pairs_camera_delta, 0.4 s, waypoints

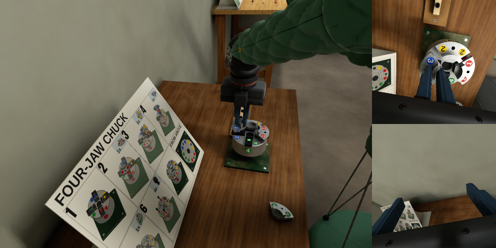R 184 -538 843, -92 38 11, 0 -28 96, 110. L 158 -10 748, 8 78 61, 94 14 -30, 9. Camera 1416, -8 -79 -61

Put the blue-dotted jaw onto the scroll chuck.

R: position x=-1 y=+1 z=+1 | L: position x=+1 y=+7 z=+4 rotation rx=-0.1 ry=-1.8 rz=-1.3 grip=-9
